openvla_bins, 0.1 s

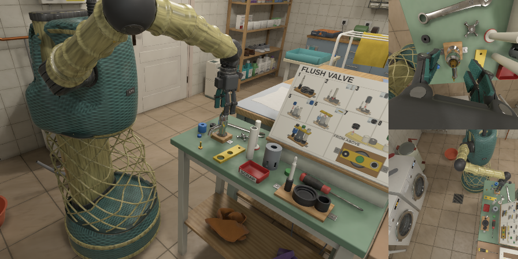R 127 -92 1080, -3 87 49, 41 46 -79, 65. Camera 587, 3 -87 -48

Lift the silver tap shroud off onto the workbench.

128 134 131 128 128 128 147
